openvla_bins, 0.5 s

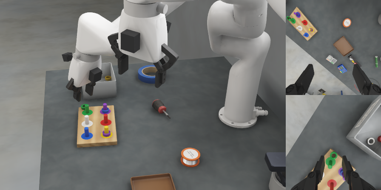R -197 -13 1215, -19 73 65, 68 -38 63, 43. L -4 -48 823, -2 82 57, 85 32 -42, 89. Camera 711, 1 -85 -52

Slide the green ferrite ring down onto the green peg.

128 128 130 127 133 132 123 128 128 128 128 128 128 255
